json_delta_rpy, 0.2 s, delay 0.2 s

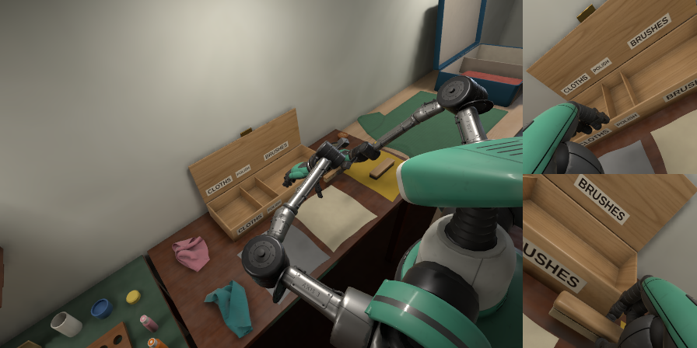R 560 -379 863, 20 -2 -98, 97 -13 20, 8, tips 15 31 124, 15 63 125, 6 44 63, -10 43 56, -22 42 51. L 492 -74 1038, 0 0 -100, -100 0 0, 96, tips 15 12 123, 21 -106 124, 4 -106 125, -13 -107 122, -28 -104 102. Base. Camera 72 438 1692, 60 -47 -65, -71 -69 -15

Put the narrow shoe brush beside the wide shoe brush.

{"right": {"position": {"x": -14.4, "y": -33.5, "z": 1.4}, "grip": 0.00}}
